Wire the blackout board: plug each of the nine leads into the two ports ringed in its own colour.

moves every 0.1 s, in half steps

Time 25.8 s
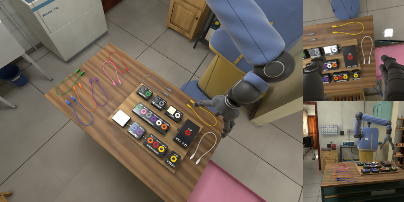C565 R581668308500600500565500424152t500408677i515590678m485590678e536555405

R504498501
R504494501
R502486500e498492498
R502474500e499478496
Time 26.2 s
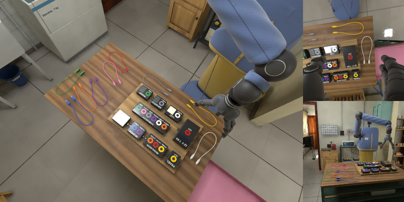C565 R580666308500600500565500424152t500408677i515590678m485590678e536554405

R504460499e499464496
R504452499e501458496
R504442501e502454500
R504446501e500458500
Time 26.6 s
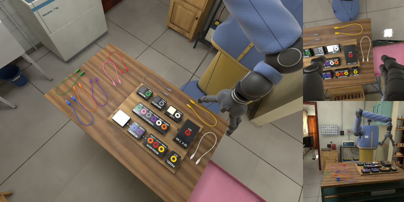C565 R581657308500600500565500424152t500408677i515590678m485590678e536544405

R502454500e498462498
R502458498e499464496
R502456498e501462496
R504456501e501462496
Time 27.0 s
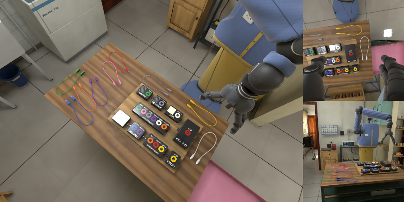C565 R580646308500600500565500424152t500408677i515590678m485590678e536535405

R504454501e500460498
R504460501e499464496
R504458501e499464496
R504456499e499462496
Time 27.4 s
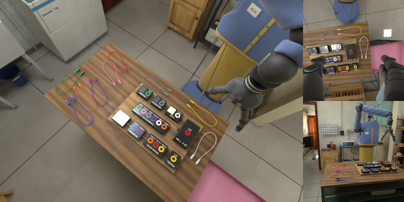C565 R581637308500600500565500424152t500408677i515590678m485590678e536526405

R504456499e499462496
R504456501e499460496
R504458501e499460496
R504466501e497466493
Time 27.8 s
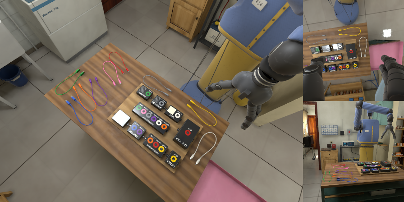C565 R581629308500600500565500424152t500408677i515590678m485590678e536517405

R504482501
hold
R502498498
hold
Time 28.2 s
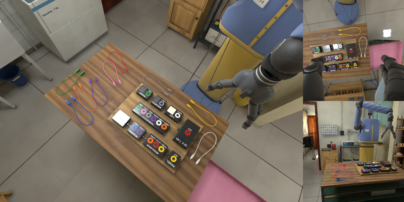C565 R581628308500600500565500424152t500408677i515590678m485590678e536515405

hold
hold
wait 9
B500498503
B499492513
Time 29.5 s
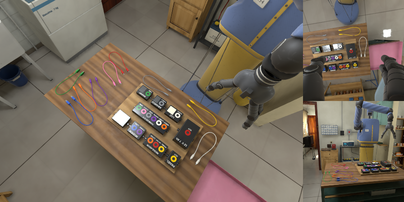C565 R581627308500600500565500424152t500408677i515590678m485590678e536514405

B499482528
B499473544
B499465557
B498459565
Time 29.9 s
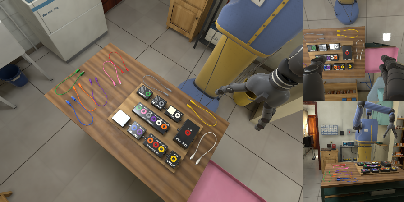C565 R592627305500600500574500432152t500408677i515590678m485590678e536515397

B498456570
B499456571
B499458568
B498462561
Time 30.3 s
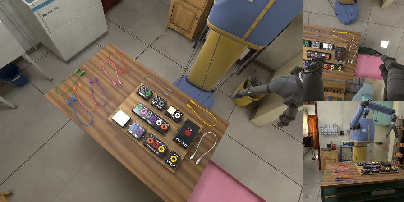C565 R609627305500600500585500447152t500408677i515590678m485590678e538514383

B498468551
B499477537
B500487522
hold
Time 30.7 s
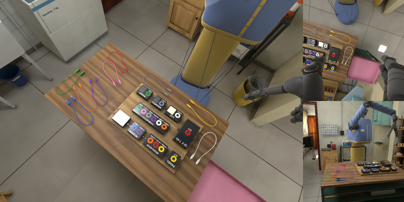C565 R622627307500600500591500459152t500408677i515590678m485590678e541514375

hold
hold
hold
hold
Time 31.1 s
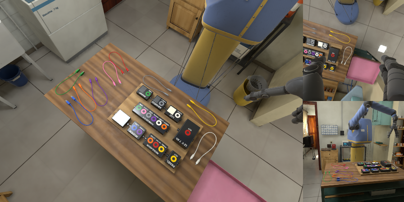C565 R623627307500600500591500459152t500408677i515590678m485590678e541514375

hold
hold
hold
hold
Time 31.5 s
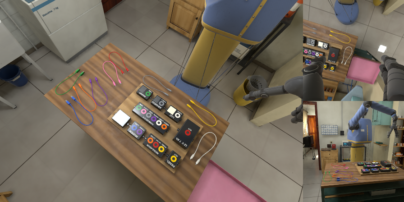C565 R623627307500600500591500459152t500408677i515590678m485590678e541514375

R499498506498486502500t500507500i500493500m500493500
R494498511498470502500t500512500i500488500m500488500
R484496519495444503500t500511500i500489500m500489500
R476496526493420505500t500509499i500490499m500490499e484468529
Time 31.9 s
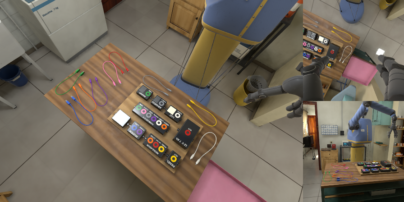C565 R621627309499600499598500481138t500419677i515579679m485579679e539512378

R471496533493404507500t500507499i500489499m500489499e482460539
R468498538494400509500t500506500i500489500m500489500e479460543
R465498540494398511500t500506500i500488500m500488500e477460544
R463498539495398513500t500507500i500487500m500487500e479460545
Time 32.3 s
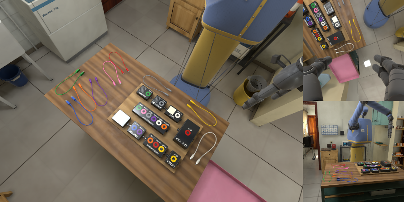C565 R614627315497600493590506542120t500426677i515568678m485568678e535503387

R464498538495400513500t500508500i500488500m500488500e479462545
R463498539497398516500t500508500i500488500m500488500e480464547
R463500539496400518500t500508500i500488499m500488499e481466545
R463508539498400520500t500509500i500488495m500488495e482474539
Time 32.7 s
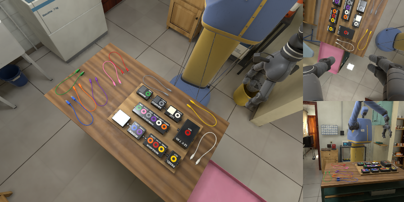C565 R604628324495599485527516595093t500436677i515552678m485552678e531494398

R463528539502400519500t500510500i500488490m500488490e483486525
R464552538507404518500t500510500i500486484m500486484e484502509
R462586537513404517500t500510500i500488487m500488487e487522485
R462608537517408516500t500511493i500490492m500490492e491540465
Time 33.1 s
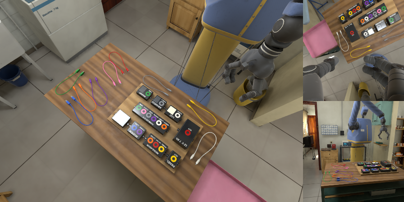C565 R596639332493599485455511589063t500448677i515534663m485534663e528493400

R464620536520410514500t500512488i500491497m500491497e491552453
R463626539520410510500t500512484i500494499m500494499e492558447
R463628539521412508500t500512488i500495500m500495500e493562445
R461628539519414506500t500510493i500496500m500496500e495568446
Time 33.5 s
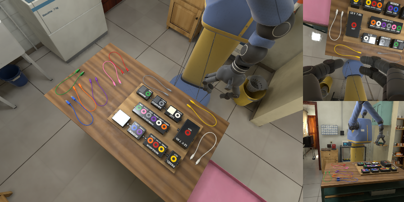C565 R588662339493600494414497550041t500462663i515526660m485526660e527505389

R461628539520414502500t500508497e495576446
R462624537520416500500t500506500e497578446
R464626538518416500500t500505500e499582445
R468626534517418497500t500504499i500499499m500499499e499590445
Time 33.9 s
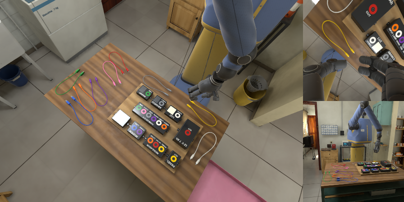C565 R578694348492600505402493481028t500473659i515523660m485523660e528521378

R474610527515432497500t500509496i500494497m500494497e468608459
R481592521513448497500t500502499i500498499m500498499e436626475
R489566514509468498500t500506498i500494498m500494498e435612489
R494538507504486501500t500497503i500503502m500503502e454582497
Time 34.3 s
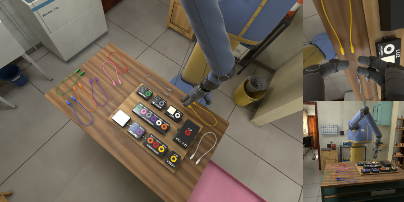C565 R574714353492599512417500444019t500478657i515519658m485519658e518544371

R504514503t500498502e476544499
Re490518500
R504496501
R502498500500500500500
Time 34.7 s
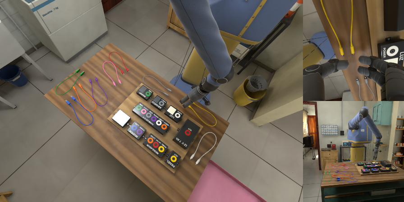C565 R574717353491599512418500442023t500477658i515522660m485522660e515549371

hold
hold
hold
hold
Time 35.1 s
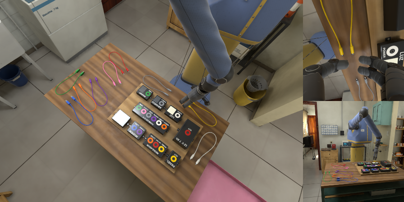C565 R573717353491599512418500442023t500477658i515522660m485522660e515549371

R505496503
R505494503
R506496501
hold
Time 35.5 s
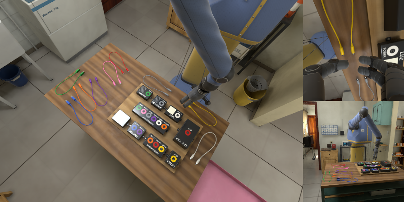C565 R574716353491599512418500442023t500477658i515522660m485522660e515549371

hold
hold
R507508495e486528499
R514518491e476556497
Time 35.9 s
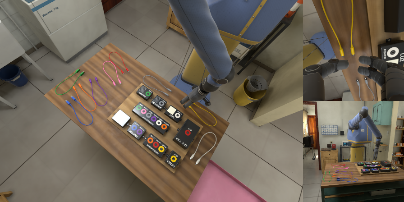C565 R575718352491599512418500442023t500477658i515522660m485522660e515551371

R524526484e477572493
R529526477e488570489
R527524479e503554486
R522522484
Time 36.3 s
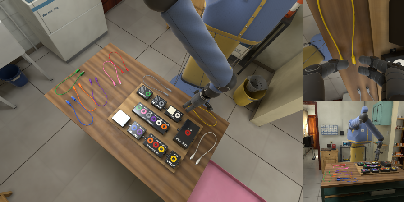C565 R579723348491599513418500442023t500476658i515522660m485522660e513564369

R513522495
R506520499498502500500
R502518502
R500514502
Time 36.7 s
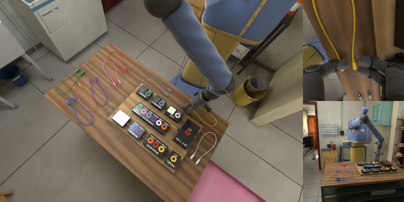C565 R580727348492599512418500443023t500476658i515522660m485522660e514569367

R502510500
R502506500
hold
hold
hold
